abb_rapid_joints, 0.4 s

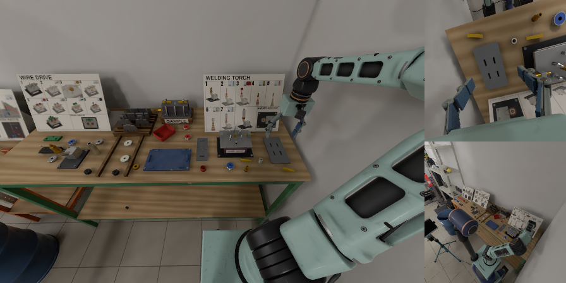R joints 72 37 70 101 -37 69 8, 467 -171 122, 0 1 -100, -2 100 1, 108. Torso joints 297. Base. Camera -1 135 582, 67 1 -74, 1 -100 0
MoveAbsJ [71.6,37.2,70.2,101.1,-37.2,69.3,7.9], vmax, fine, tool0;
g_MoveTo 108.0;
Set_torso [296.8];
Set_base [0.0,0.0,0.0];

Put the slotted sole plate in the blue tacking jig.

MoveAbsJ [70.0,40.7,66.1,103.0,-41.4,64.5,9.1], vmax, fine, tool0;
